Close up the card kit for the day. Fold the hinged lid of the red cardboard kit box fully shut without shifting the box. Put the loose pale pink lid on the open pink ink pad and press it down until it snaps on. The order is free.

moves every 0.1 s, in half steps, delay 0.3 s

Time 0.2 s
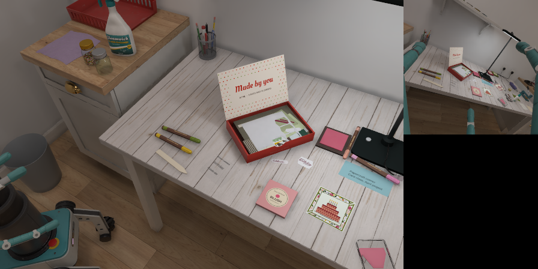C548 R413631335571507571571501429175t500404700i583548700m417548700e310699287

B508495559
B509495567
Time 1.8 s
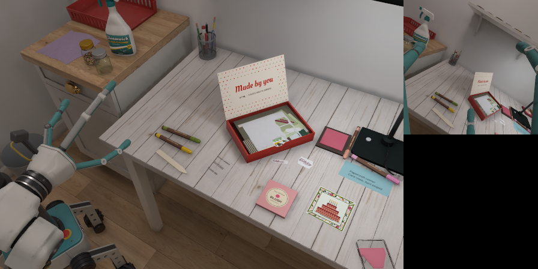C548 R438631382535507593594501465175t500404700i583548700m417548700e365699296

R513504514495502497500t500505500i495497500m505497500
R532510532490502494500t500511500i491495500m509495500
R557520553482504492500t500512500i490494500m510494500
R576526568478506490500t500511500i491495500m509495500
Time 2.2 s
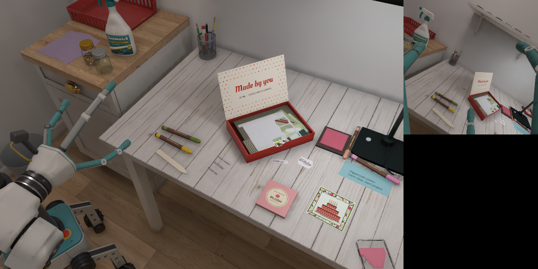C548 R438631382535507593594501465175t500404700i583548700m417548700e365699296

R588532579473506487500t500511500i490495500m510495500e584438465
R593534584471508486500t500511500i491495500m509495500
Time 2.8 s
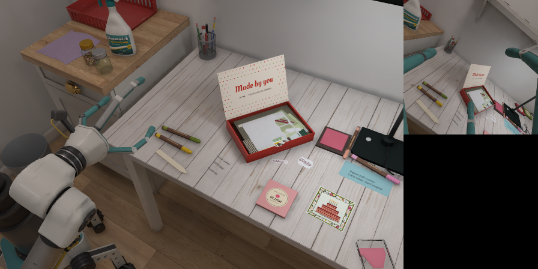C548 R454638396539519590592488463136t500426700i564538700m436538700e381689290

R579542600465510485500t500511500i490495500m510495500e619342493
R573542603463510484500t500511500i490494500m510494500
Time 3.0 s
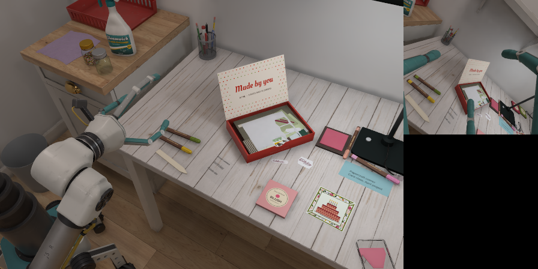C548 R463642404542525587591481462122t500434700i559534700m441534700e390681288

R561540596466508483500t500512500i490494500m510494500
R549538585468508484500t500501500i499499500m501499500
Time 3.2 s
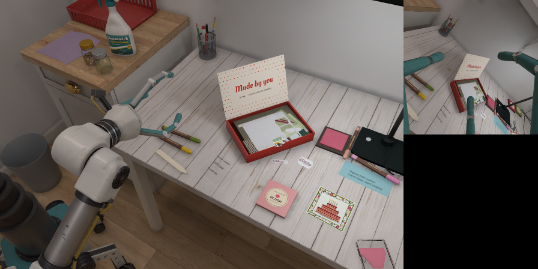C548 R471646411545531584589474462107t500441700i552530700m448530700e400671287

R540536575469508485500t500511498i487492498m513492498e579266567
R536540582466510483500t500503500i498499500m502499500e582276608
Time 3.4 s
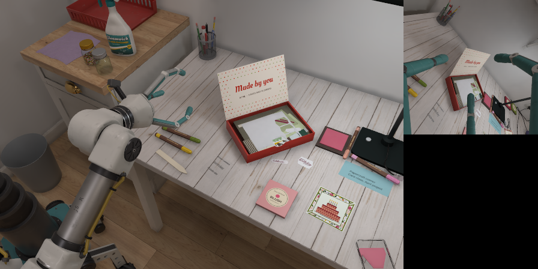C548 R478651420549538579586466463092t500449700i546527700m454527700e411655287

R533546597461508483500i498499500m502499500e587314647
R526552609460508482500t500498501i502501501m498501501e589358681
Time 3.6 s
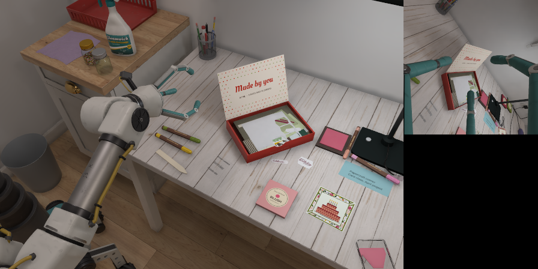C548 R483655427552543574584458465082t500454700i541524700m459524700e419636290

R519554614460510482500e579388698
R511554612459510479500e566416709
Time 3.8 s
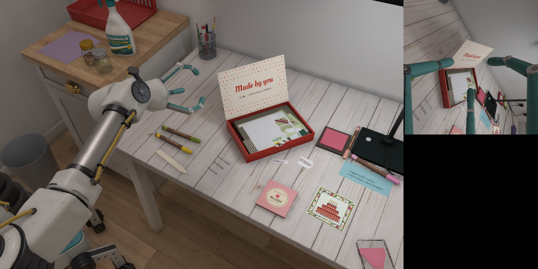C548 R487658432556547568581451467068t500459699i535520699m465520699e426615297

R505554610459510479500e550438714
R496554605459510479500e540476706
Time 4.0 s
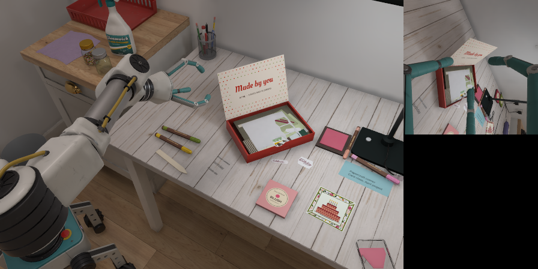C548 R490663441560552561577443472073t500457700i537521700m463521700e434601312

R490554600461510480500e535514687
R486546586466508483500e528536651
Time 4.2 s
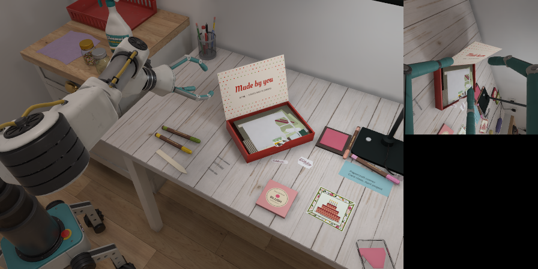C548 R492668449565555552573436477073t500457700i537521700m463521700e440592330

R485536567473506487500e521546613
R489522540482504492500e514538565
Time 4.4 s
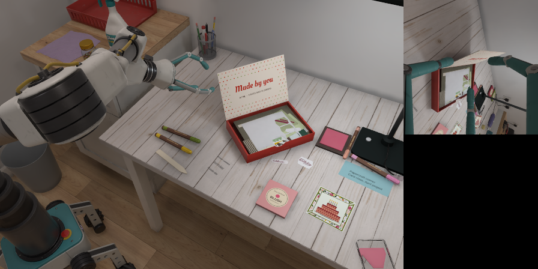C548 R493673458570557544569429483073t500457700i537521700m463521700e443588348

hold
hold
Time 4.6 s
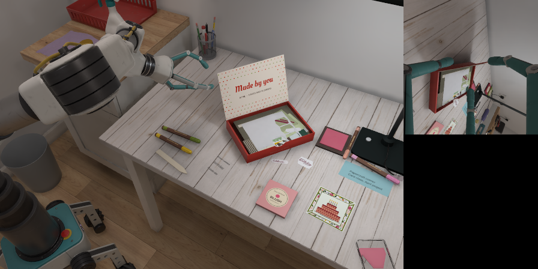C548 R492678466574558535564424489073t500457700i537521700m463521700e446591363

R497496501
hold
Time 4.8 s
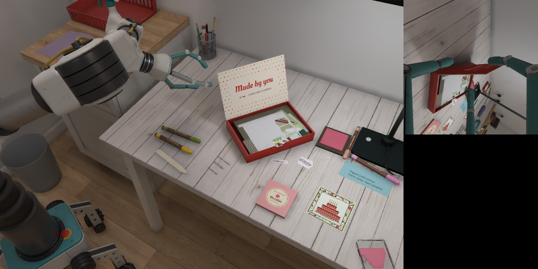C548 R491681470576558530562422493073t500457700i537521700m463521700e447594371

hold
hold
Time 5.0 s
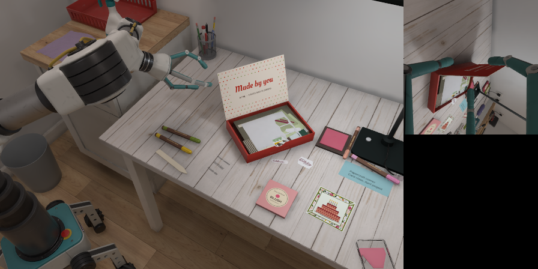C548 R491681470576558529562421494073t500457700i537521700m463521700e447595372

hold
R496496500
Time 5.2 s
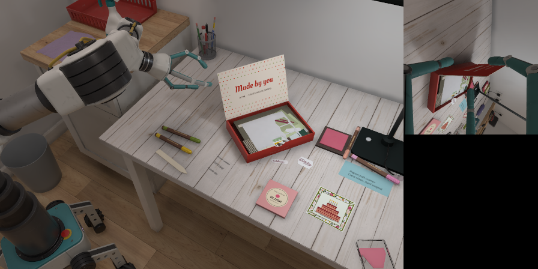C548 R491681470576558529562421494073t500457700i537521700m463521700e447595372

R495494502
hold
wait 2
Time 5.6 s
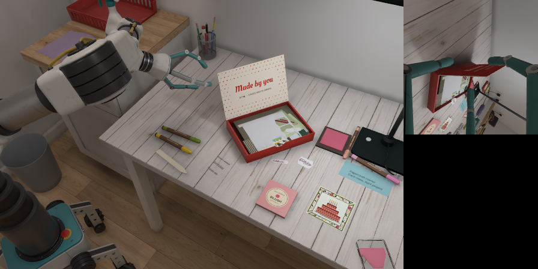C548 R491681470576558529562421494073t500457700i537521700m463521700e447595372

hold
R518506501
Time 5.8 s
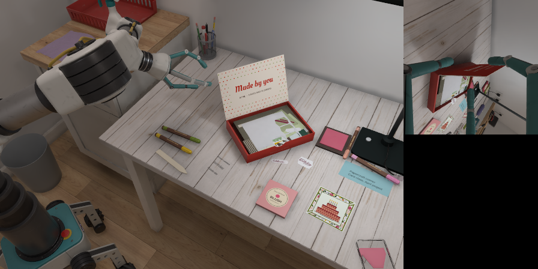C548 R491681470576558529562421494073t500457700i537521700m463521700e447595372

R540514502
R570528505503500499500
R588534506503502499500e515542497
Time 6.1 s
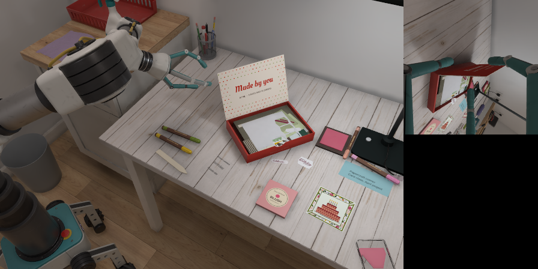C548 R491681470576558529562421494073t500457700i537521700m463521700e447595372

R597534499506504501500
R593524490511508504500
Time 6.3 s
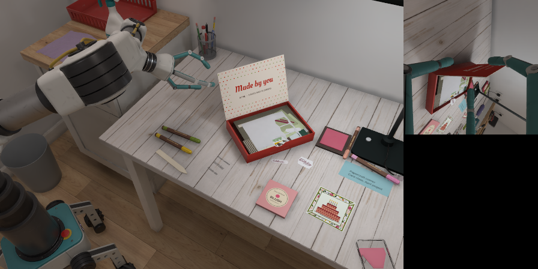C548 R495682471576558529562421494073t500457700i537521700m463521700e447596372

R570504473519514506500
R544484458527520508500
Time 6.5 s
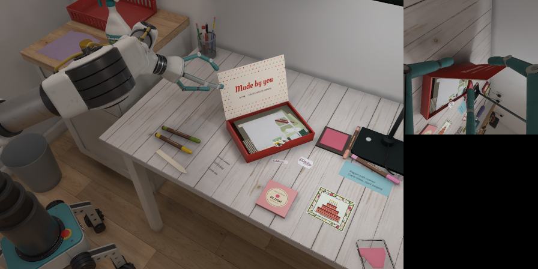C548 R503686471576557529562421493073t500457700i537521700m463521700e448598372

R523476446533522511500
R514478442534524512500
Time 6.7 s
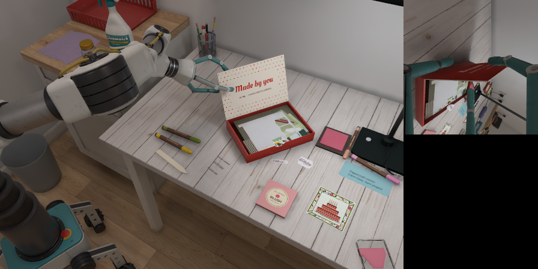C548 R511688471576558529562423489073t500457700i537521700m463521700e450602371

R513486441534524512500
R514492442533526511500
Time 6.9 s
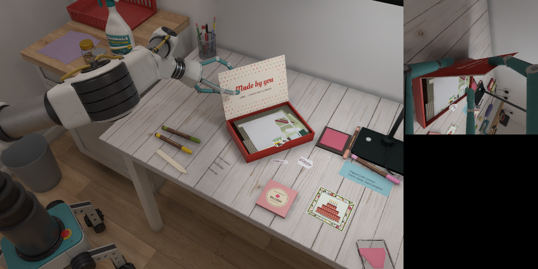C548 R515687467577557529564426479073t500457700i537521700m463521700e450603368

R513498441533526511500e493496448
R514502439533526511500e491486456
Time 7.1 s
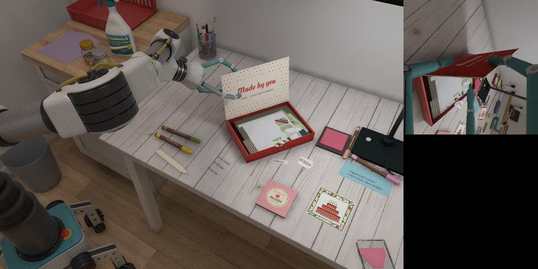C548 R516685462576557530565431467073t500457700i537521700m463521700e450604362

R514508439534526512500e490486460
R514512439534526512500e491492456
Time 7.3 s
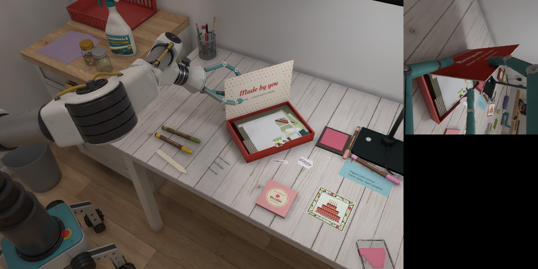C548 R518685457576557530564437456073t500457700i537521700m463521700e450605356

R514520442534524512500e493502459
R516526443532524513500e493504459
